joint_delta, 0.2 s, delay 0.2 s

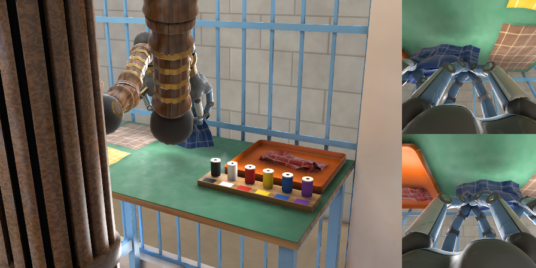R joints -42 21 11 93 -13 -97 -19, 670 80 130, 31 0 -95, 66 72 22, 12, tips 0 -13 176, 12 0 174, 1 18 174, -9 3 176. L joints -62 24 75 109 -19 -95 -65, 673 225 129, 33 0 -95, -68 70 -23, 5, tips 0 9 178, 9 -1 178, 1 -16 173, -12 -4 179. Torso joints 515. Base. Camera -643 -750 618, 80 50 -33, 52 -85 -2

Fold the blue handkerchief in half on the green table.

R472439488576493499534488t500519487i477500484m500475484r530497477 L346417605574565492562495t500477484i466502474m499522485r536504472 B500500500
